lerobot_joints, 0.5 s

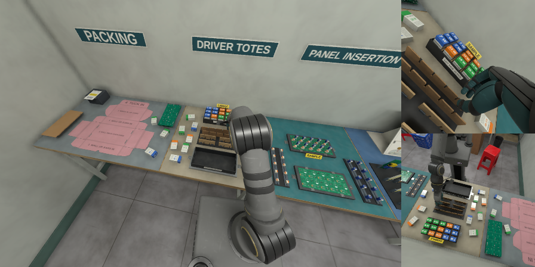R joints -28 39 -25 98 35 11 -18, 588 66 118, -1 0 -100, 100 -4 -1, 12, tips 13 27 104, 18 50 105, 3 53 105. Torso joints 540. Base. Camera 15 168 752, 62 7 -78, 12 -99 0
{"j1.pos": -28.1, "j2.pos": 38.7, "j3.pos": -25.5, "j4.pos": 98.4, "j5.pos": 35.2, "j6.pos": 11.5, "j7.pos": -17.7, "grip.pos": 15, "thumb_x.pos": 12.9, "thumb_y.pos": 26.8, "thumb_z.pos": 103.7, "index_x.pos": 17.7, "index_y.pos": 49.9, "index_z.pos": 104.7, "middle_x.pos": 3.5, "middle_y.pos": 52.6, "middle_z.pos": 104.6, "t1.pos": 540.4, "forward.pos": 0.0, "left.pos": 0.0, "turn_left.pos": 0.0}

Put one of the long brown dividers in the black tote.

{"j1.pos": -33.2, "j2.pos": 57.5, "j3.pos": -29.6, "j4.pos": 79.9, "j5.pos": 37.0, "j6.pos": 14.2, "j7.pos": -6.3, "grip.pos": 18, "thumb_x.pos": 12.9, "thumb_y.pos": 25.8, "thumb_z.pos": 104.7, "index_x.pos": 17.7, "index_y.pos": 52.9, "index_z.pos": 105.7, "middle_x.pos": 3.5, "middle_y.pos": 52.6, "middle_z.pos": 105.6, "t1.pos": 540.4, "forward.pos": 0.0, "left.pos": 0.0, "turn_left.pos": 0.0}
